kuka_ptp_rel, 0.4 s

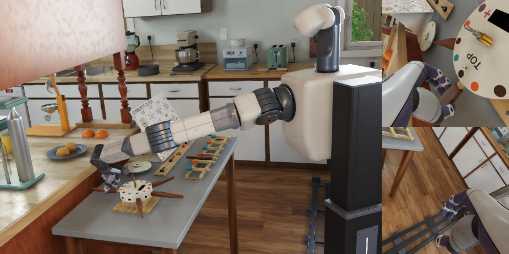R joints 66 69 -67 127 53 -75 58, 500 -270 1016, 0 0 -100, 100 0 0, 33, tips 15 23 125, 23 70 126, 6 71 126, -10 40 66, -21 39 60. L joints 45 75 -65 44 138 -46 -102, 500 714 857, 20 28 -94, -79 61 1, 20, tips 14 -29 124, 24 -64 125, 6 -64 125, -10 -43 56, -22 -42 51. Torso joints 730. Base. Camera -1110 835 1593, 91 -28 -30, -31 -95 -8

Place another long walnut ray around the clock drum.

R: PTP_REL {A1 0.00, A2 0.05, A3 0.01, A4 0.05, A5 0.00, A6 0.01, A7 0.01}
R: GRIP(33.0)
L: PTP_REL {A1 -2.14, A2 2.47, A3 -0.05, A4 4.94, A5 1.12, A6 2.65, A7 1.06}
L: GRIP(4.8)
